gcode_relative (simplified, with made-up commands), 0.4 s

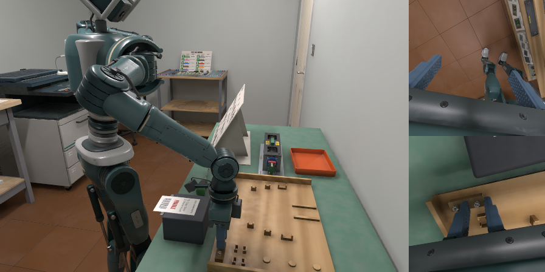R 45 -617 40, 0 0 -100, 77 64 0, 24. L 367 327 270, 0 0 -100, 0 -100 0, 110. Base. Camera -343 -1042 532, 58 73 -35, 78 -62 -1

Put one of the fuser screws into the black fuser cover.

T1 G91 G1 X-0.3 Y-0.1 Z-0.1 A0.0 B0.0 C0.0 S2.1
